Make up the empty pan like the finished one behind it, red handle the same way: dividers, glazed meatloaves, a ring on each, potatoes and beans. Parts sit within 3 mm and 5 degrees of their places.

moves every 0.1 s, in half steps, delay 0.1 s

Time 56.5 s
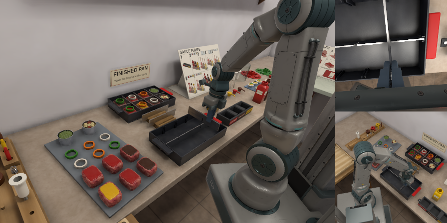C532 R560622436500600499573500568002e576501375

R500520500
R500522500
R500526500
R500534500
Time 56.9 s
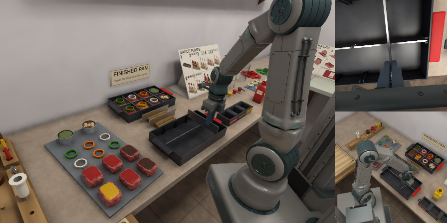C532 R560627436500600500573500568002e573502378

R500538500
R500534500
R500526500
R500516500
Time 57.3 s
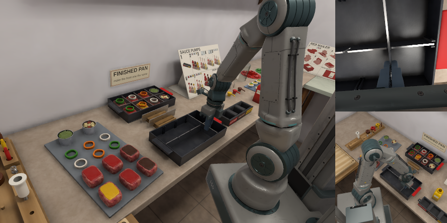C532 R560634436500600499573500568002e569504384

R500510500
hold
hold
hold
R500500500500498500510
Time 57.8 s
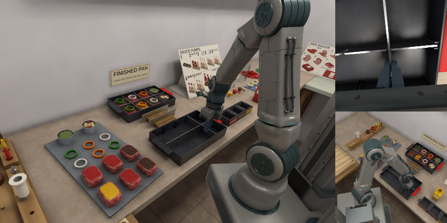C532 R560636436500600499573500568002e568505386

hold
R500500500500500500500
hold
R500494500
R500480500
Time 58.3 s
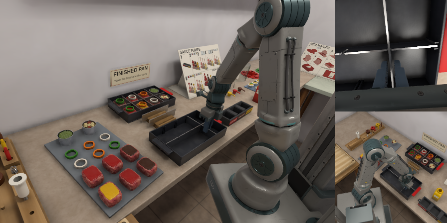C532 R560636436500600499573500568012e568505386

R500466500
R500458498
R494456500500508500504
R482456505500524500500
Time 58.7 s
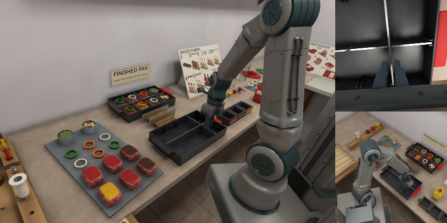C532 R560630436500600499573500568012e571503381

R468462508500534500500
R455472510500538500500
R449484512500540500500
R445490513500540500500
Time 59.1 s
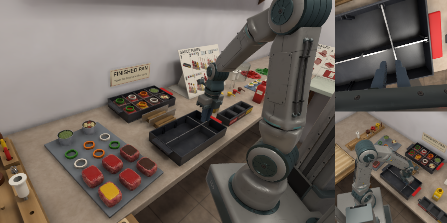C532 R554622437500600500586500552016e572502377

R445494513500540500500
R445496511500540500500
R445498511500538502500
R445500513500538502500
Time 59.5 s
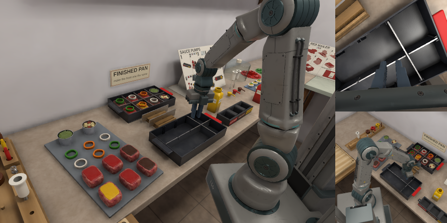C532 R543621440501600500597499525016e566504379

R445500513500538500500
R445500513500540500500
R445500513500540500500
R445500513500540502500
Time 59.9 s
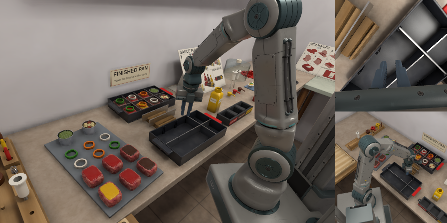C532 R532621443501600500600499498016e559506381

R445500513500538502500
R445500513500538500500
R445502513500538500500
R445504513500538500500
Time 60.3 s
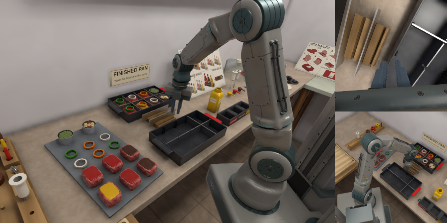C532 R521621446500600499595499470016e551509383

R447506512500540500500
R445508511502540500500
R449514512502538500500
R457522510500536502500
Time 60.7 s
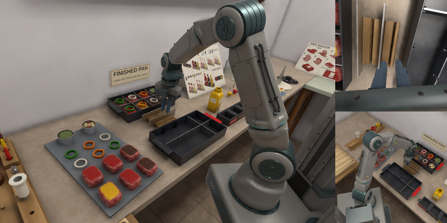C532 R509622448501600499583499444016e542514384

R472524507500528502500
R488514503500514500500
hold
hold
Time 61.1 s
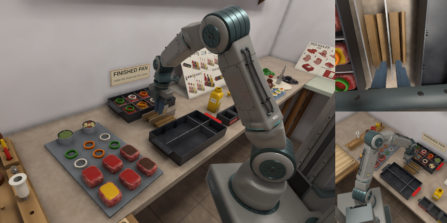C532 R503626450501600499570499429016e536518385

hold
R500516500
R500534498
R500544498
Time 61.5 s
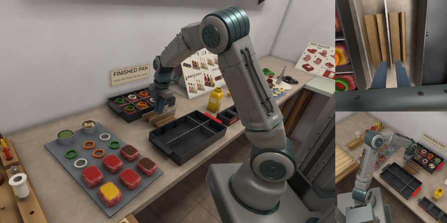C532 R503627450501600500570499429016e536518385

R500540500
R502528500
R500514500
hold
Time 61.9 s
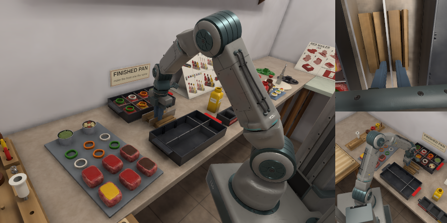C532 R503635450501600500571499429016e533521388

hold
R500500500500500500484
hold
hold
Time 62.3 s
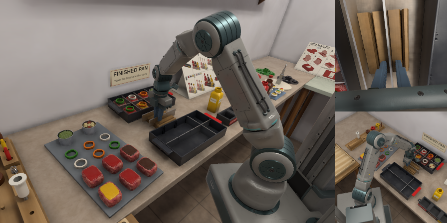C532 R503635450501600500570499429012e533522388

hold
R500498500
R500488500
R500478500
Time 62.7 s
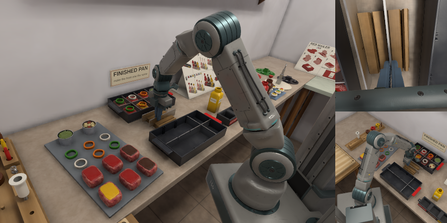C532 R503635450501600500570499429002e533522388

R502468500
R502462500500498500500
R506458496500484500500
R510456492500470500500
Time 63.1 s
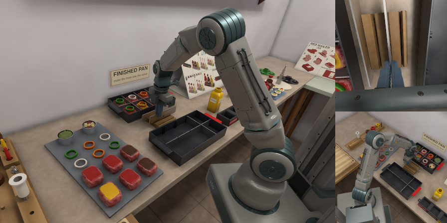C532 R503630450501600499571499429002e535519386

R521460487500462500500
R531468481500462500500
R537476476500460500500
R539482474500460500500
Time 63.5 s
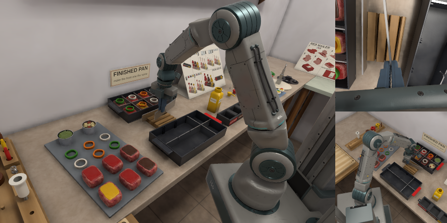C532 R507622447500600500586500448002e542514383

R541488474500462500500
R541494476500462500500
R541496474500462498500
R541498474500460498500
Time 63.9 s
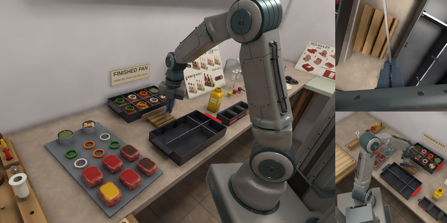C532 R515619442500600500597500474002e551509380

R543498474500460500500
R543498474500462500500
R543500474500462500500
R541500474500462500500
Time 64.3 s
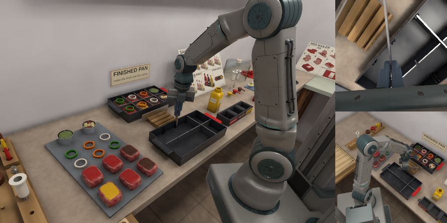C532 R524618437500600500600500503002e559505377

R541500474500462500500
R541500474500462498500
R543500474500462498500
R543502474500460500500
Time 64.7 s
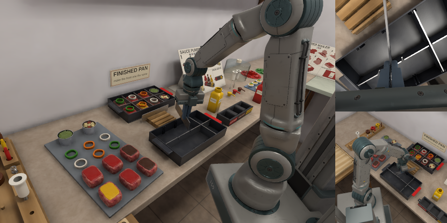C532 R533619431500600500595500530002e567502374

R541502474500460500500
R541506474500462500500
R537510476500462498500
R533514480500466498500
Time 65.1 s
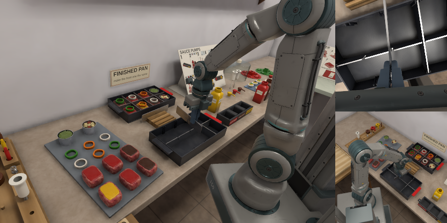C532 R542619426500600500583500556002e574501370

R521512487500478500500
hold
hold
hold
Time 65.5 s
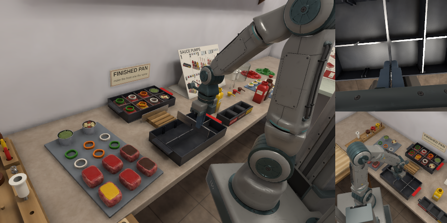C532 R546622423500600500573500569002e577500369

hold
R500506502
R500514500
R500520500
R500522500
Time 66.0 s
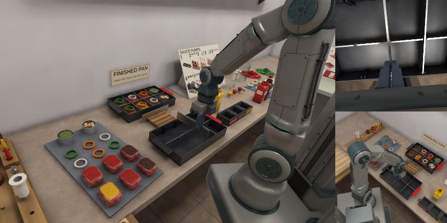C532 R546623423500600500573500568002e576501369

R500524500
R500526500
R500532500
R500536500
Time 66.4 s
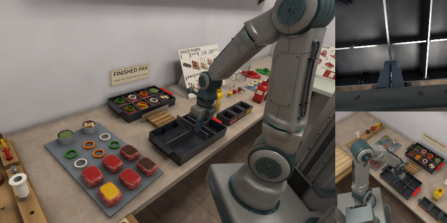C532 R546628423500600500573500568002e572501372

R500534500
R500526500
R500518500
R500510500
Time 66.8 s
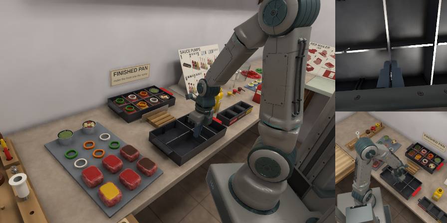C532 R546635423500600500573500568002e566503377

hold
hold
R500502500500500500510
hold
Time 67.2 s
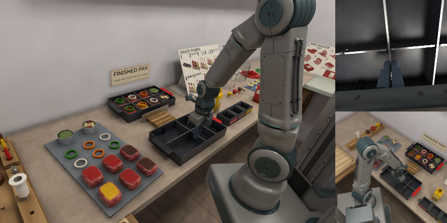C532 R546636423500600500573500568002e565504378

hold
hold
R500496500
R500486500
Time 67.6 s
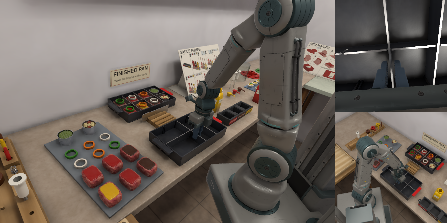C532 R546636423500600500573500568012e565504378

R500474500
R500462500
R498456500500502500504
R488454507500516500500
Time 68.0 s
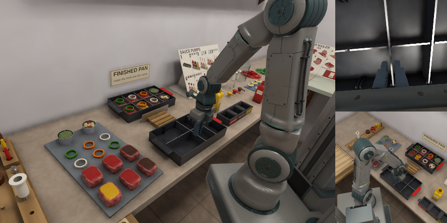C532 R546630423500600500573500568012e569502375

R475456517500530500500
R465466526498538500500
R457478530498540500500
R450488534500540500500
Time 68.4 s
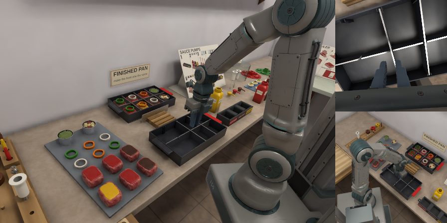C532 R541622427500600499586500551016e572501372

R448494534500540500500
R450498534500538500500
R450498534500538500500
R450500534500538500500
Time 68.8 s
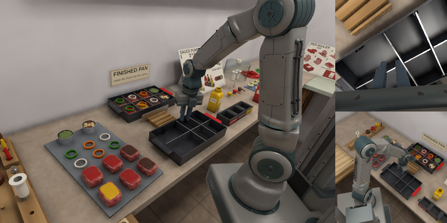C532 R530621434500600499597500525016e563504376

R450500534500540500500e461518524
R450500536500540500500
R450500536500540500500
R450500534502538500500
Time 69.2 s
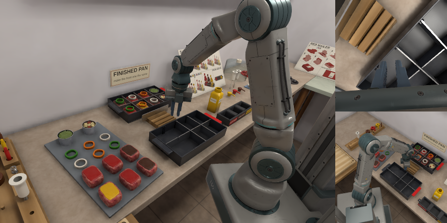C532 R520621441501600499600499497016e555507380

R450500534502538500500
R450500534500538502500
R450500536500538502500
R450502534500538500500
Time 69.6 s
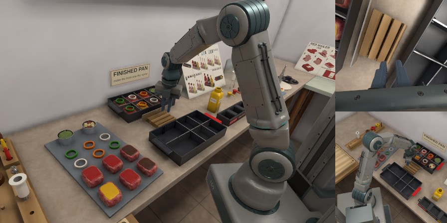C532 R510621448500600499595499469016e546512384

R450502534500540500500
R450506534500540500500
R452512534500538500500
R459520528502536500500
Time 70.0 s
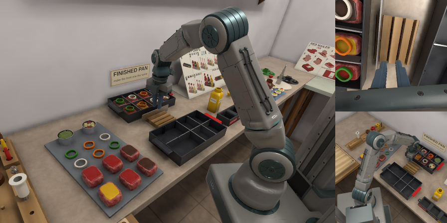C532 R499622455501600499583499444016e536519388

R467526522502534500500
R481518513500522502500
R494508506
hold
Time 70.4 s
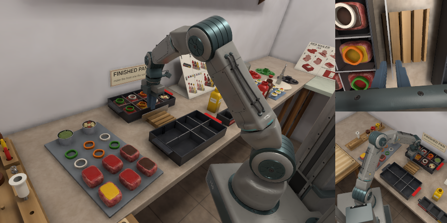C532 R494626459500600499570499429016e529525391

hold
hold
hold
R500516498
R500534498
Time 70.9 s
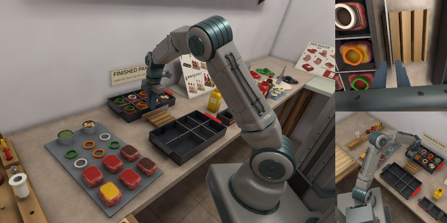C532 R494626459500600499570499429016e529525391

R500544498
R500540500
R500526500
R500514500
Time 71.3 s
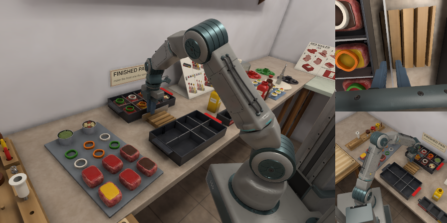C532 R494634459500600499570499429016e527528393

R500504500502500500500
hold
hold
R500500500500500500484
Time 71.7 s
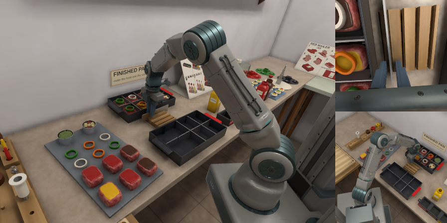C532 R494636459500600500570500429016e527529393

hold
hold
hold
R500498500
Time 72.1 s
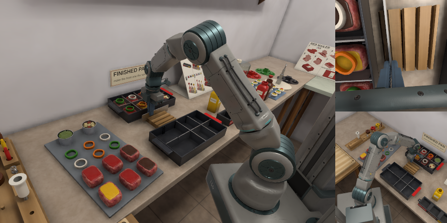C532 R494636459500600500570500429002e526529393

R500488500
R500478500
R502468500
R502462498500498500500
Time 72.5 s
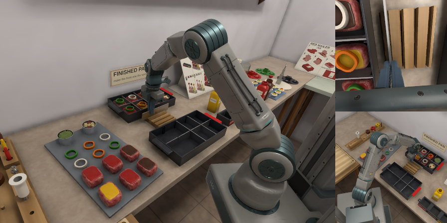C532 R494633459500600500570500429002e527528392

R506454492500484500500
R511450484500468498500
R521456473500462498500
R528466463500462500500
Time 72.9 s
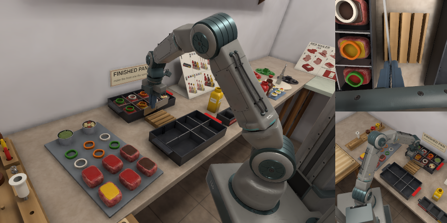C532 R495623457501600500580499440002e531523390

R534478458500460500500
R536486454498460500500
R536492454498462498500
R538494454500462498500
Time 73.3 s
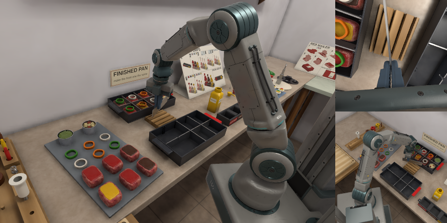C532 R502619448500600499594500465002e540515384

R538498452500460500500
R536500452500460500500
R536500452500462500500
R536498452500462500500
